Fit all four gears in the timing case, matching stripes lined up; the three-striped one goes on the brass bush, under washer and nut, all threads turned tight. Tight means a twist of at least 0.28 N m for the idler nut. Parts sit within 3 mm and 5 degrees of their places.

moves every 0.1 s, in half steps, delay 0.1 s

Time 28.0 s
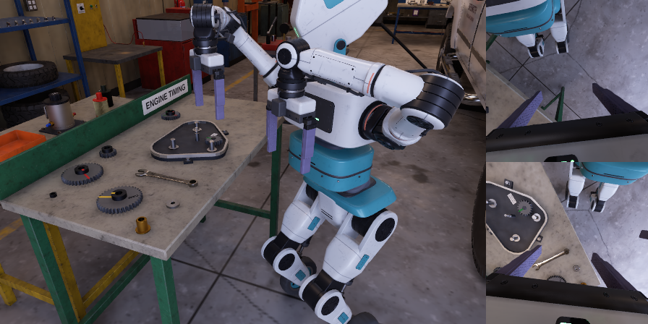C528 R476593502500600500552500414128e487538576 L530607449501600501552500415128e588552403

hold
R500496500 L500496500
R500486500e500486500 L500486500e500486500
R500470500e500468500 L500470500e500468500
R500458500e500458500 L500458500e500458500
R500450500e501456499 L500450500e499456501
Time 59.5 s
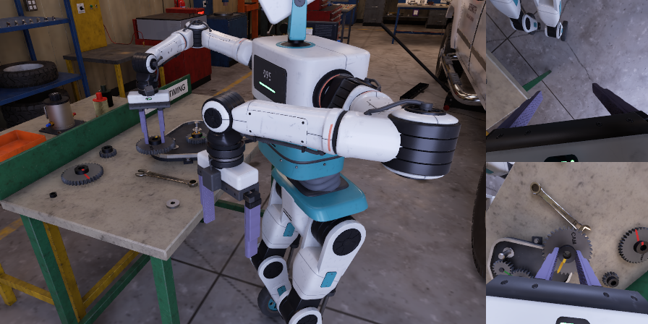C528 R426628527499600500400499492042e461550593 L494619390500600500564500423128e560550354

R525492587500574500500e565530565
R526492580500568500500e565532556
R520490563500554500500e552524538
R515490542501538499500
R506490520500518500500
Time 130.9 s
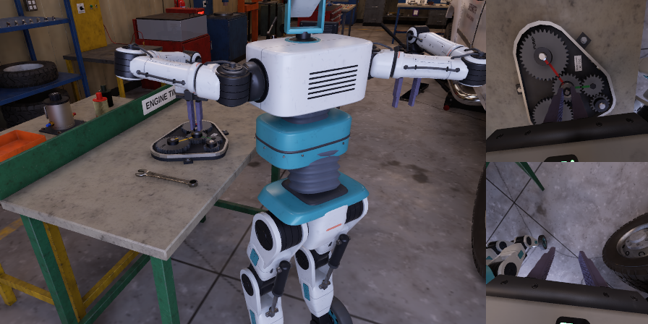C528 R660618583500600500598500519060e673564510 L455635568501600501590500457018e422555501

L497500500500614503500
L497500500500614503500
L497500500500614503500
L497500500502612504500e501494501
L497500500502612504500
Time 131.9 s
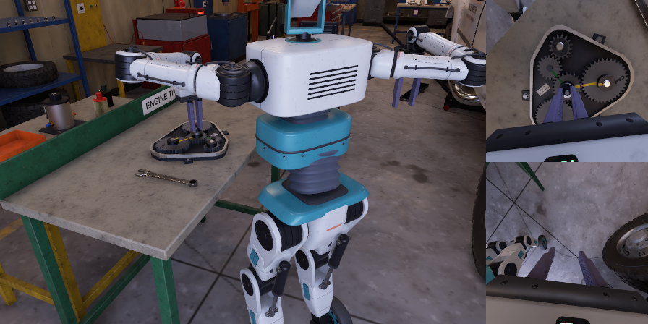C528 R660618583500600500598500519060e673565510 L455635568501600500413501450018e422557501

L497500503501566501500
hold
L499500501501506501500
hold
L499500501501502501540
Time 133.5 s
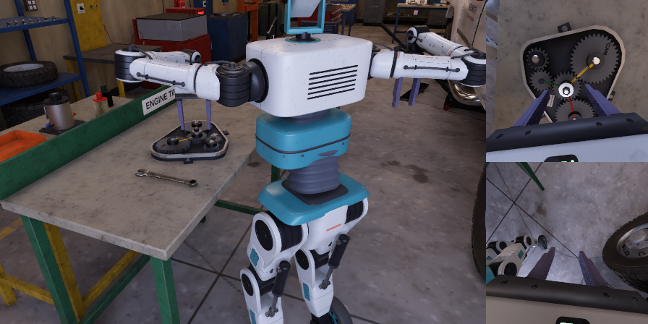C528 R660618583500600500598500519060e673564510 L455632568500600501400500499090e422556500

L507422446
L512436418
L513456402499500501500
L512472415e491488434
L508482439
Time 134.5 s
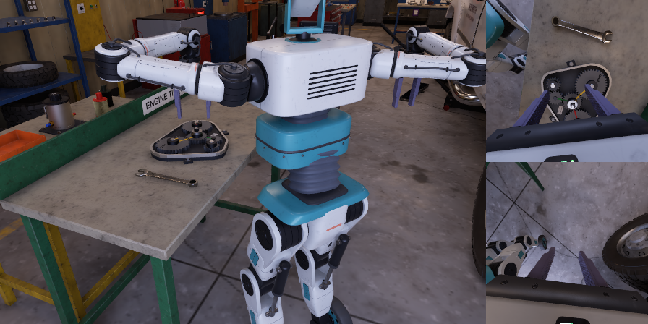C528 R660618583500600500598500519060e673564510 L458612543499600501400499499090e418549479

hold
hold
hold
hold
hold
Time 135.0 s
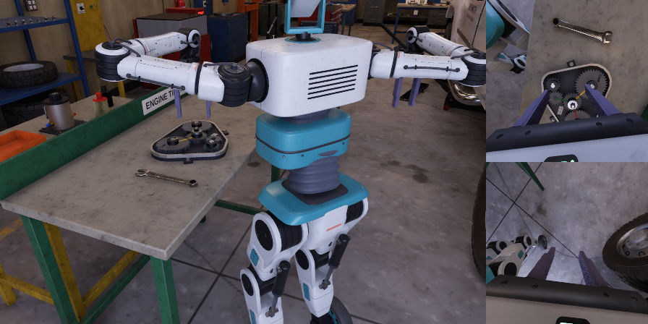C528 R660618583500600500598500519060e673564510 L458612543500600500400500499090e418549479

hold
hold
hold
hold
hold
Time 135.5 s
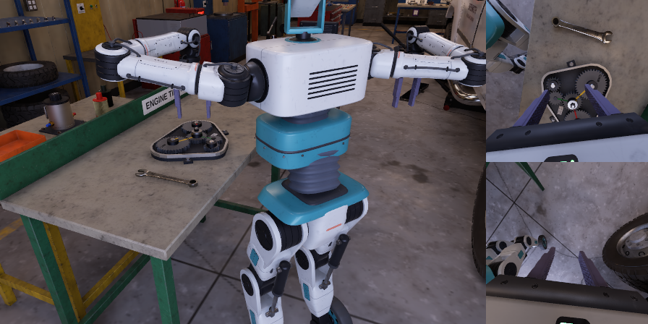C528 R660618583500600500598500519060e673564510 L458612543500600500400500499090e418549479

done
